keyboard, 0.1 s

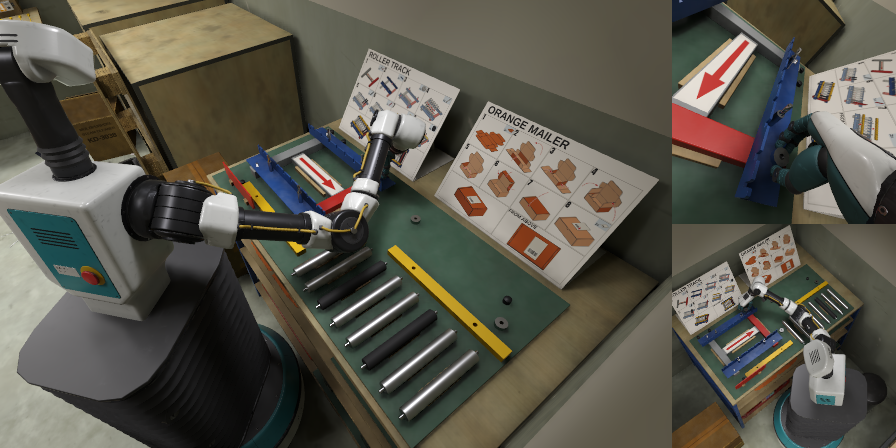R 95 696 870, 0 100 0, -42 0 91, 23, tips 16 29 124, 24 67 125, 6 67 126, -10 40 66, -21 39 59. Base. Camera 757, -5 73 68, 100 6 0

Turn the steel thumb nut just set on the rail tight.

> d5 w1 x2
